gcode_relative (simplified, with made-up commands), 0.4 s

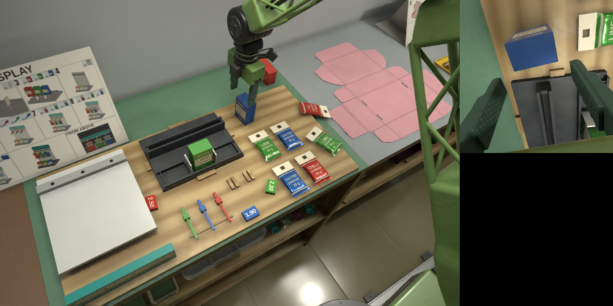R 847 -32 140, 0 0 -100, -100 -2 0, 76. Base. Camera 323 420 806, 45 -36 -82, -57 -82 5

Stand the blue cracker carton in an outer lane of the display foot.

G91 G1 X0.5 Y-14.3 Z-37.6
